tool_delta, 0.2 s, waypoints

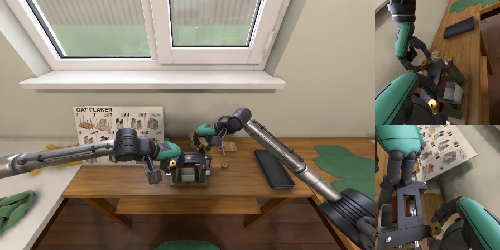R 67 430 350, 0 100 0, -79 0 62, 27, tips 15 26 124, 24 67 125, 6 68 125, -10 41 66, -21 39 60. L -53 427 248, 1 100 0, -79 1 -62, 27, tips 16 -27 124, 23 -68 126, 7 -70 125, -10 -40 66, -22 -39 60. Head 0 38. Camera 585, 0 66 75, 100 0 0

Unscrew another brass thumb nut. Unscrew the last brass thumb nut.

R500501500500500500500t499500500i500500500m500499500r500499500l501500499 L466512500500500499499t500501500i500501500m500502499r500500500l500500500 E500500
